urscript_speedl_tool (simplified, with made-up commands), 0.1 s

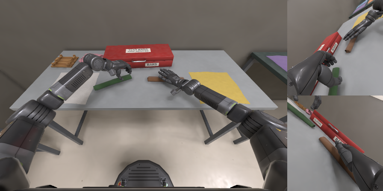R 159 547 561, -24 88 41, -44 -47 76, 29, tips 56 103 74, 27 141 100, 5 153 102, -18 145 98, -40 123 85. L -114 444 534, 18 97 19, -66 26 -70, 50, tips 15 -14 124, 21 -79 125, 4 -80 125, -13 -80 122, -27 -82 109. Base. Head 0 49. Camera 1395, 0 77 64, 100 0 0

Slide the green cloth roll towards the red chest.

right: speedl(in_tool([0.006, -0.009, -0.041, 0.13, -0.07, 0.06]), a=5)
right: rq_move(175)
right: set_thumb([0.000, 0.000, 0.000])
right: set_index([0.000, 0.000, 0.000])
right: set_middle([0.000, 0.000, 0.000])
right: set_ring([0.000, 0.000, 0.000])
right: set_little([0.000, 0.000, 0.000])
left: speedl(in_tool([-0.062, 0.027, -0.008, -0.21, -0.14, -0.53]), a=5)
left: rq_move(122)
left: set_thumb([0.000, 0.000, 0.000])
left: set_index([0.000, 0.000, 0.000])
left: set_middle([0.000, 0.000, 0.000])
left: set_ring([0.000, 0.000, 0.000])
left: set_little([0.000, 0.000, 0.000])
set_base([0.000, 0.000, 0.00])
set_head([0.00, 0.00])
